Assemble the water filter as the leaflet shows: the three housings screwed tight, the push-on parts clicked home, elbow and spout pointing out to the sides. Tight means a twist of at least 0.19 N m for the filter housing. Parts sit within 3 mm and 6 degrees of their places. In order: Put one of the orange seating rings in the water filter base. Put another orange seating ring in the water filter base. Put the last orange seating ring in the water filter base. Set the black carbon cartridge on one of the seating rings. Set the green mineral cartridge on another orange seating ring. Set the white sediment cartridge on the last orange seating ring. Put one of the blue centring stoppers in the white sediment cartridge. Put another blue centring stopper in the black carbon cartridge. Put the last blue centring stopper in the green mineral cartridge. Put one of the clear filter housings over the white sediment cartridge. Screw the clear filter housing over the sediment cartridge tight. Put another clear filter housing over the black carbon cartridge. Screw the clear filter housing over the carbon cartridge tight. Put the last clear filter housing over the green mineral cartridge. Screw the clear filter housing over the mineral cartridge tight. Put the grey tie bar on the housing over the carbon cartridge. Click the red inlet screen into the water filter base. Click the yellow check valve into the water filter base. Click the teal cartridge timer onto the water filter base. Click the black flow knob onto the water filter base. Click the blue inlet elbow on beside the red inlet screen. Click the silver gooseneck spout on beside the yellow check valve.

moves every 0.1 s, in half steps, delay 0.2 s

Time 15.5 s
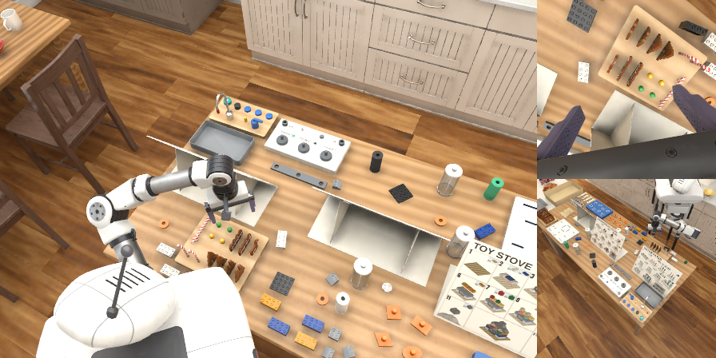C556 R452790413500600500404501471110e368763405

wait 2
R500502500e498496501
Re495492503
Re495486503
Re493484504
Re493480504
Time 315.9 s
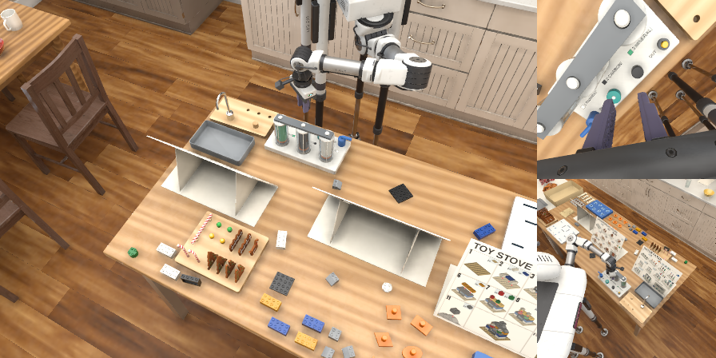C556 R505808538500600501451500587029e587751509

R396470539500476500500e382502504
R396472539500476500500e386490518
R396474539499476502500e393478530
R394476539499476502500
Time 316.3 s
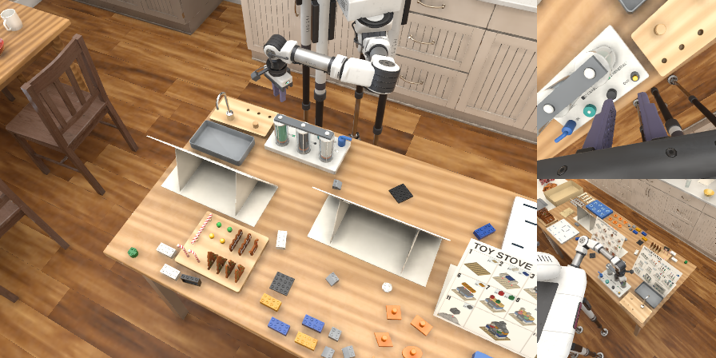C556 R483801546500600501437500577029e562749510

R394478539499476502500e393500536
R394480539499478502500e392518538
R394486539499478502500e396514546
R394490539499476502500e401502558
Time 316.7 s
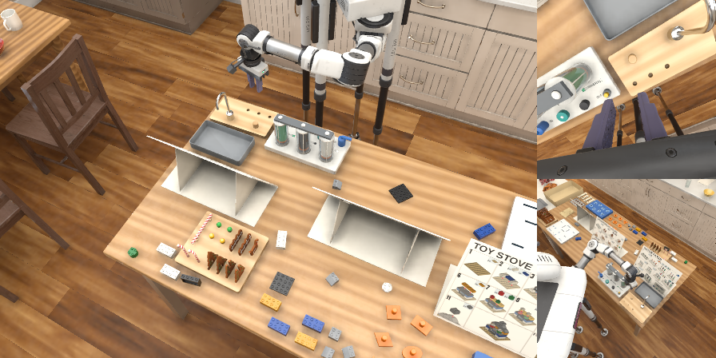C556 R461796554500600500424500566029e540748518

R394498539499476502500
R403510535499478502500
R434528524499484502500
R468540509499492502500
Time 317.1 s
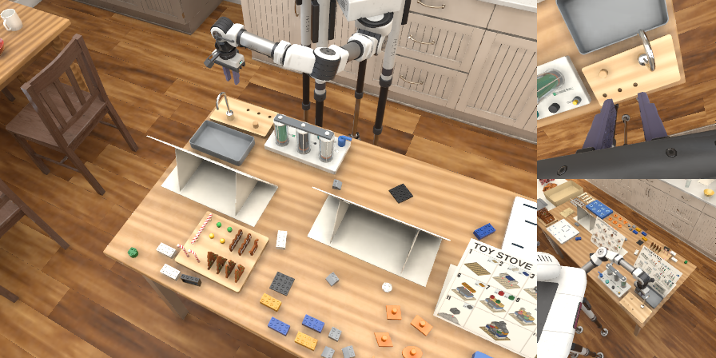C556 R440795562500600501415500552029e521750530

R490530499
hold
hold
R500500500
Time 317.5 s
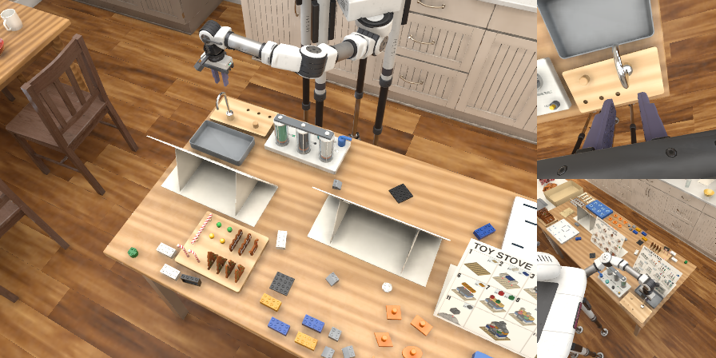C556 R433801564500600501412500547029e517752532

R500504500500498500500
R501522498500496500500
R503540497500496500500
R503556497500496500500
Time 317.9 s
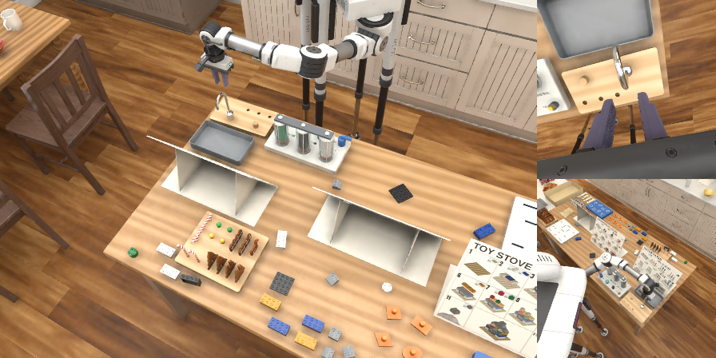C556 R433803564500600500411499546029e517753532

R501562498
R500564500
R499560502
R500548500
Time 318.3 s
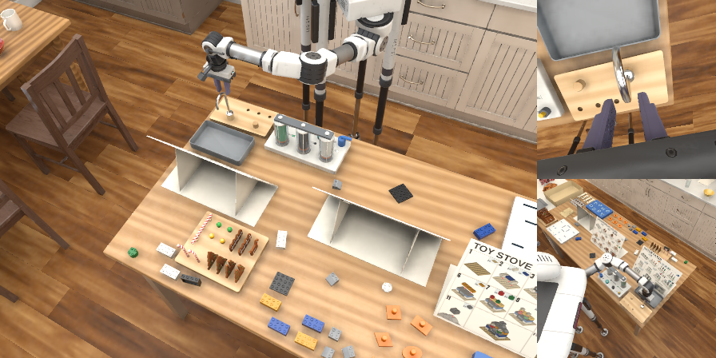C556 R433815564500600500410500544029e517758530

R500534500
R500518500
hold
hold
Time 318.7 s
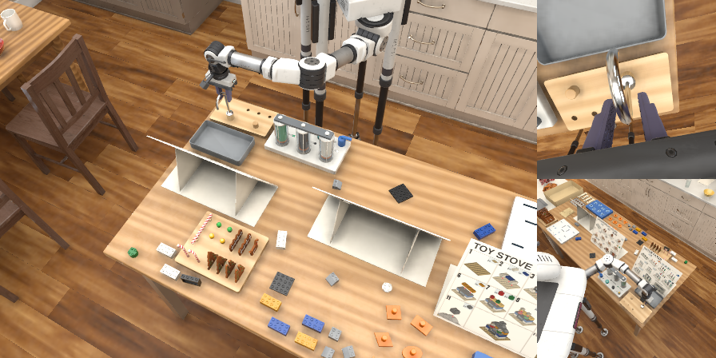C556 R434822564500600500410499545029e517762529

R500500500500500500471
hold
hold
hold
hold
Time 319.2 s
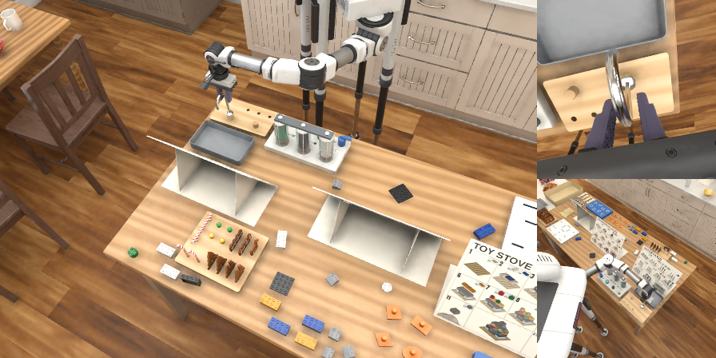C556 R433822564500600500410499545020e517762529

hold
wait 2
R500478500
R502456501500502500500
R516436496500514500500
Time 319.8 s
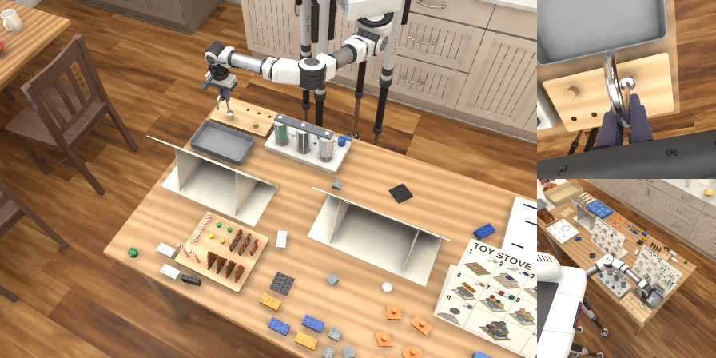C556 R434822564500600500410500545010e517761529

R536434492500528500500
R563448486500548500500
R584466479500566500500
R595482477498574499500
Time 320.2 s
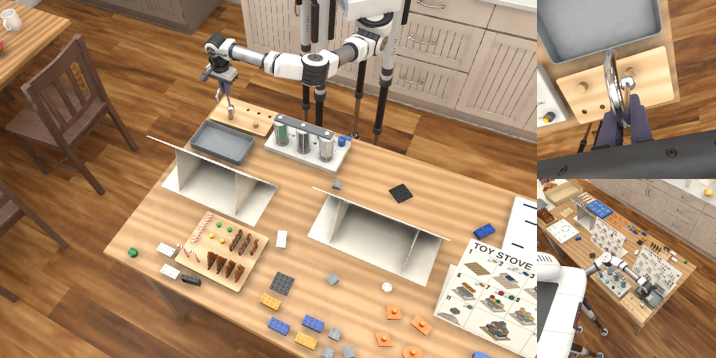C556 R437811563499600500415499553010e520756528

R597490477498576499500e581510447
R596496479500578500500
R597500477500578500500
R597502477500578500500
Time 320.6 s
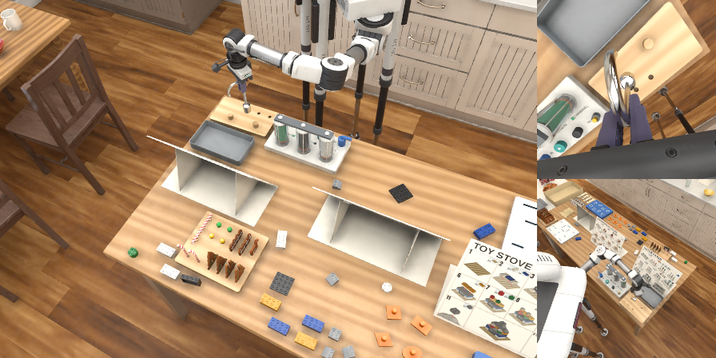C556 R457806559498600500457500590010e540756515

R597504477502578501500
R597506477502578501500
R592508478502574501500
R572518484500556500500
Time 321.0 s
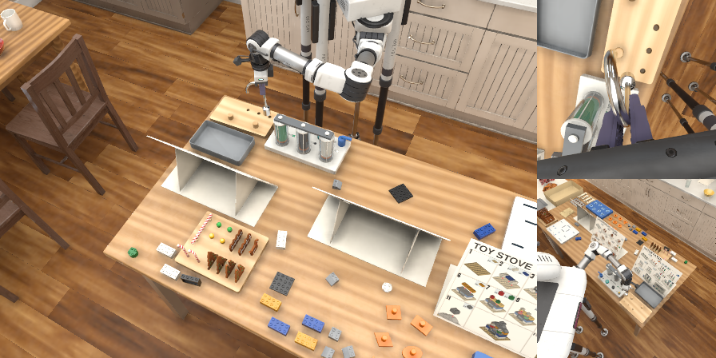C556 R477806554497600501511499599010e558761507

R545526491500536500500
R520520496501518498500
hold
R502500501
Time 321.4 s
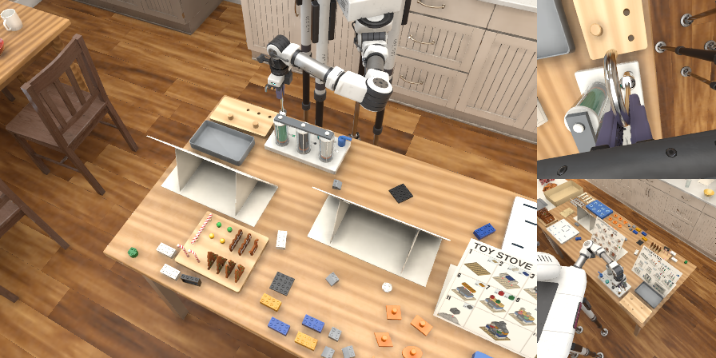C556 R490809551496600502544500590010e568766505

hold
R500502500
R500510500499500502500
R501518502499500504500
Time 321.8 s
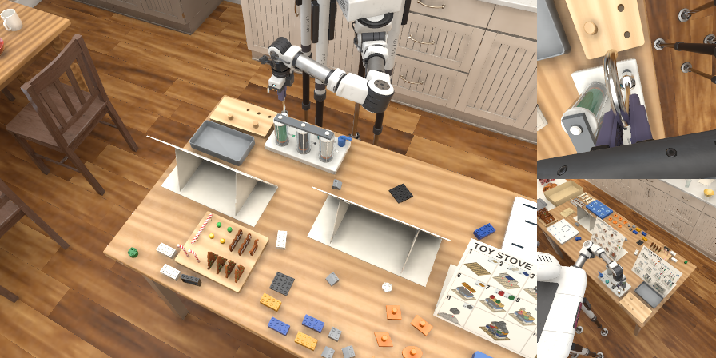C556 R491810551497600502546499589010e569767504

R501522502
R502520501
R500514500
hold
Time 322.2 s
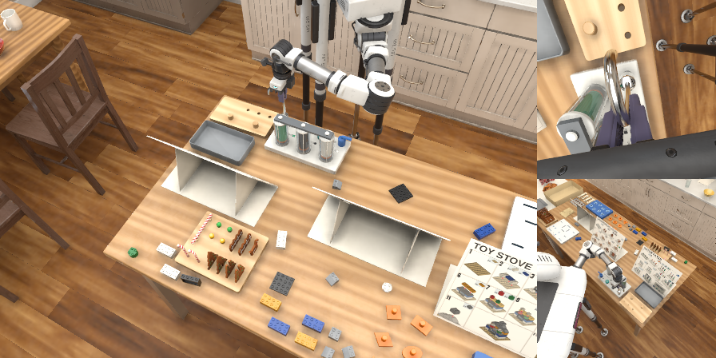C556 R491814552496600502546501589010e569768504

R500500500
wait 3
R500504500
R498510499
R498512499
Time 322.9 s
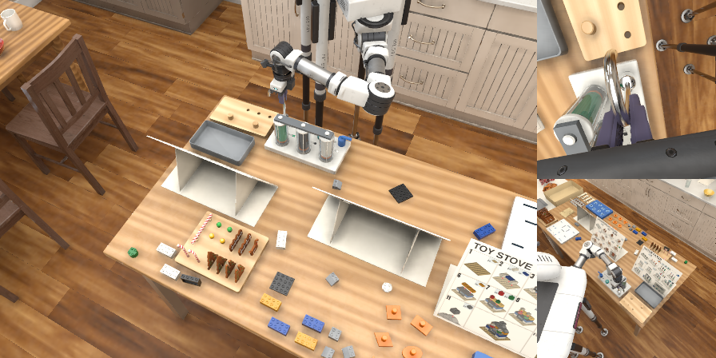C556 R491815551496600502546500589010e570769504

R500518500
Re501516498
hold
hold
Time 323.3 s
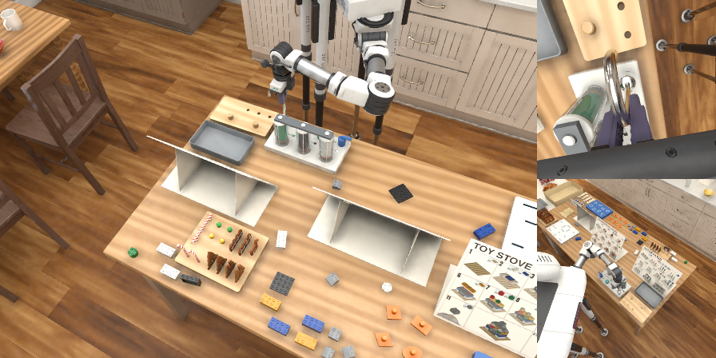C556 R491816551496600502546500589010e570769504

hold
R500506500
R500496500
R500494500
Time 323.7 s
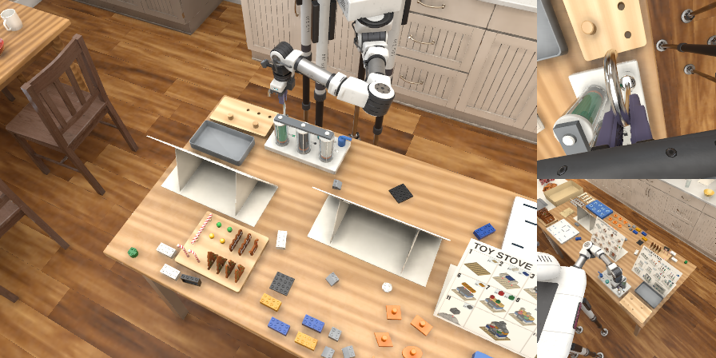C556 R491816551496600502546501589010e569770504

hold
hold
hold
R498504499
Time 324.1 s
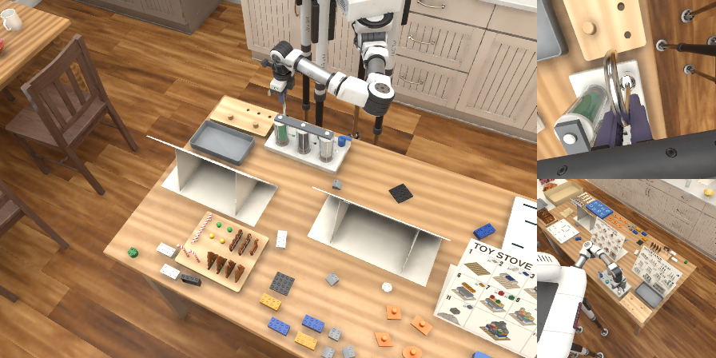C556 R491815551496600502546500589010e569770504

R498510501
R499512502
R500512500
R500514500
hold
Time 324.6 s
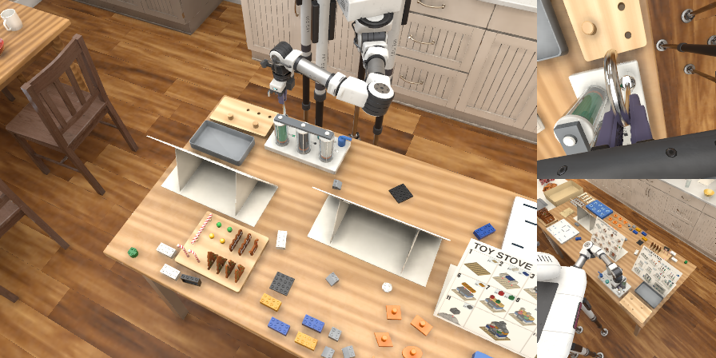C556 R491816552496600501546501589010e569770504

hold
R500504500
R500496500
R500494500
hold
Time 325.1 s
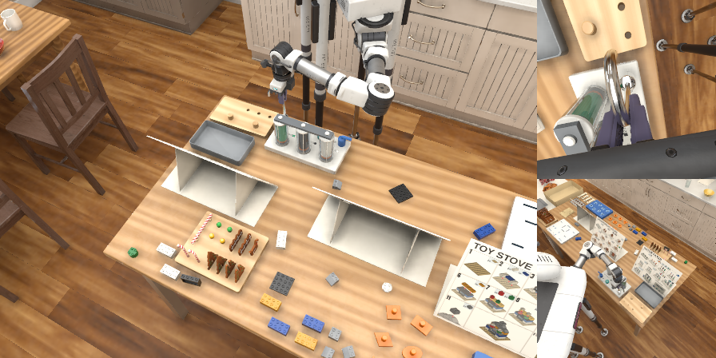C556 R491816551496600502546500589010e569770504

hold
hold
R499506502
R499510502
R498512501
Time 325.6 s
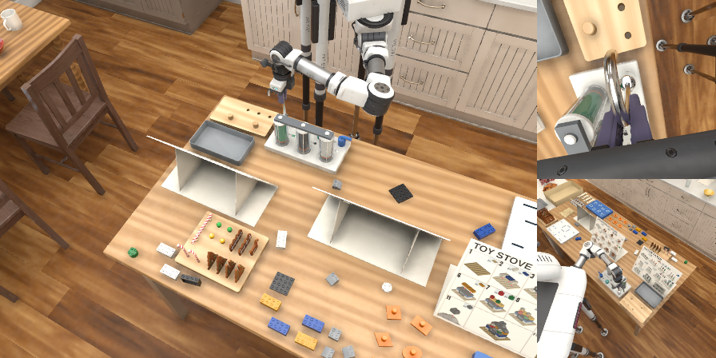C556 R491815551496600502546500589010e569769504

R498510499
R500508500
hold
hold
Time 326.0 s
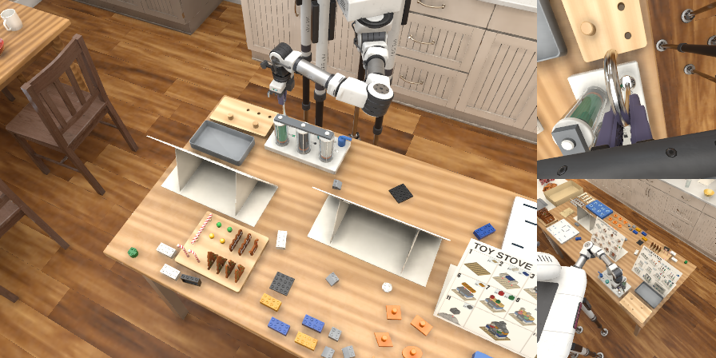C556 R490817552496600502546500589010e569771504

hold
R500506500
R500514500
R500518500
R500518500
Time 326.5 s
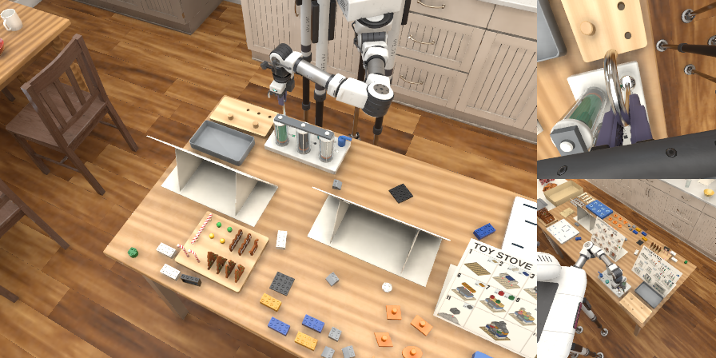C556 R491818552496600502546500589010e569771504

R500522500
R500528500
R500528500
R500528500500500500500
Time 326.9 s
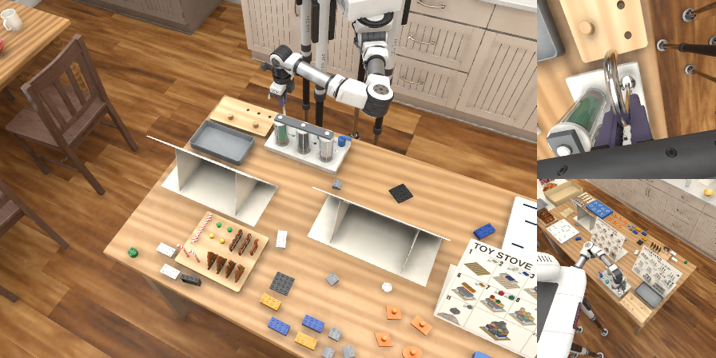C556 R490820552496600502546501589010e569772504

hold
hold
R502510499
R502500499
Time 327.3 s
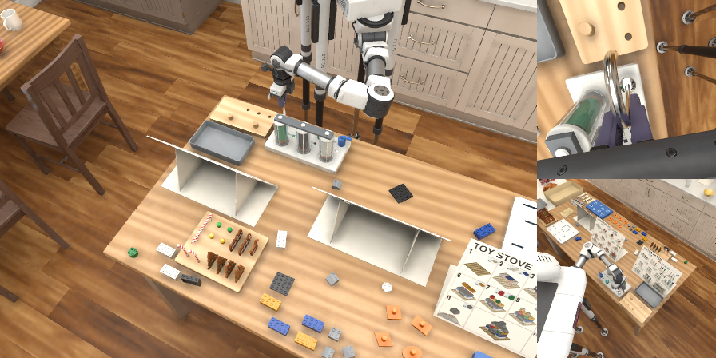C556 R490820552495600502546501589010e569772504

R502496501
R502494501
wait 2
R502498501
R502502501
hold
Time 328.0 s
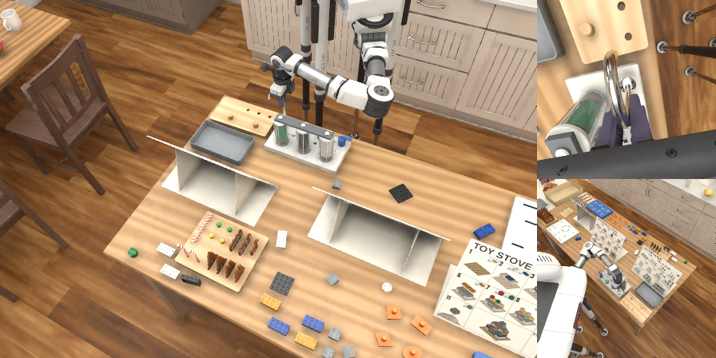C556 R490820552495600502546500589010e570772504

R502500499
hold
hold
R502500501499500498516
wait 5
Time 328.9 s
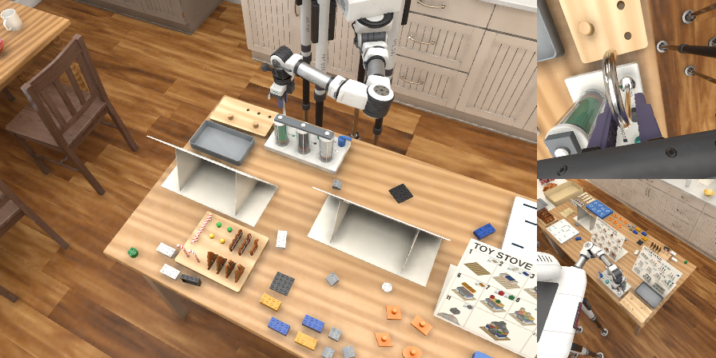C556 R491820552495600502546500589026e570772504

hold
hold
R500480500
R500458500
R498440499e495480503
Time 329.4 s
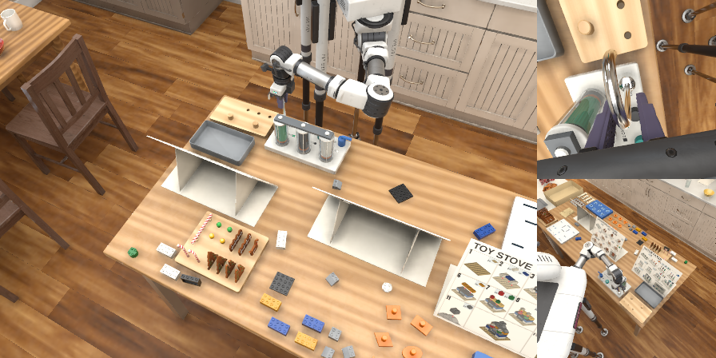C556 R491820552496600502546500589026e569772504

R500434500500500500540e494474505
R501432502500500500540
R505428510500500500540e505440512
R514422529500500500540e509418519
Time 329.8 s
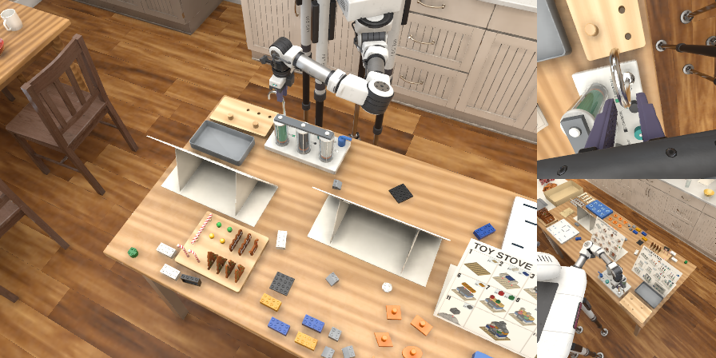C556 R491808552496600502546501589026e568765505

R523416547500500500540
R531420562500500500540
R535432565500500500540
R529460557501500498540
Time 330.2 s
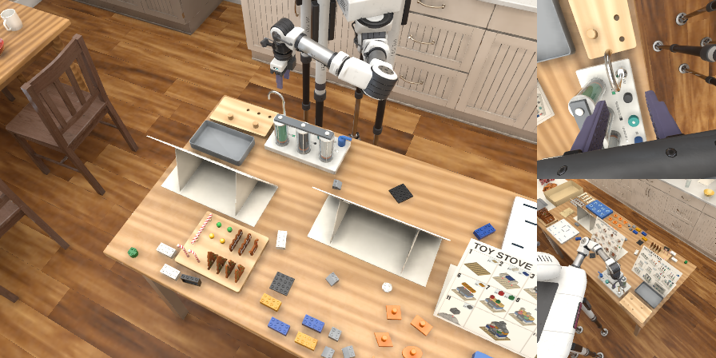C556 R493793557495600501546501589054e569753508

R523486542501500498540e485498502
R512502522502500501540e484514497
R504502507502500501532e493512496
hold
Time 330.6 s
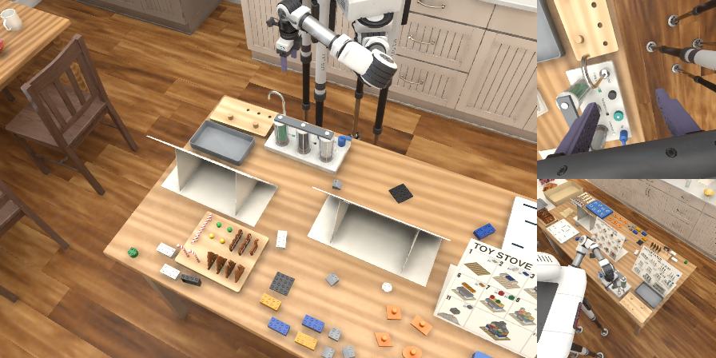C556 R499784569496600501546501589078e568747510

R500500500
hold
hold
hold
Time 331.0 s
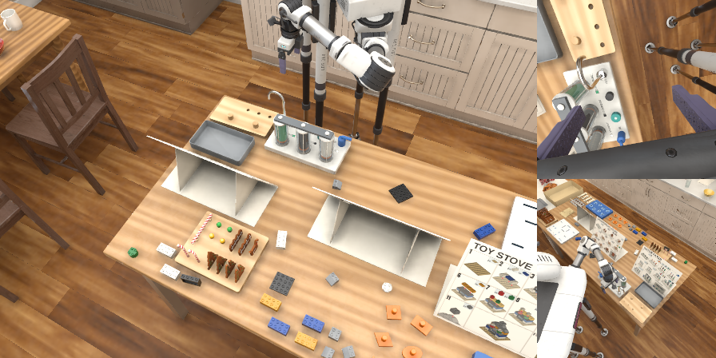C556 R500784570495600502546500589110e567748510

hold
hold
hold
hold
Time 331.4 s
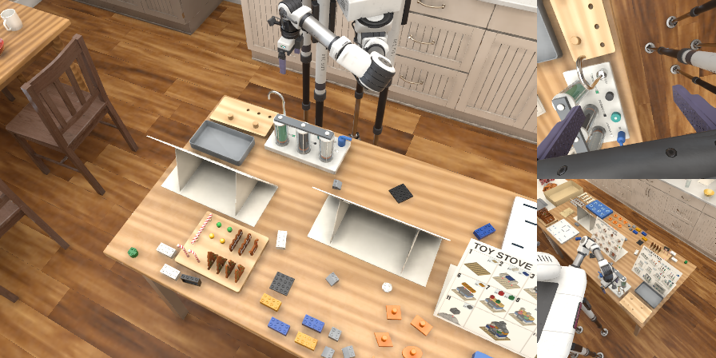C556 R500784570495600502546500589110e567748510

hold
hold
hold
hold
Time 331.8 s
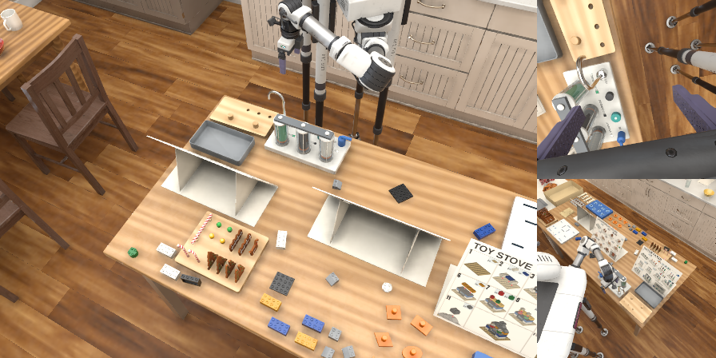C556 R500784570495600502546500589110e567748510

done
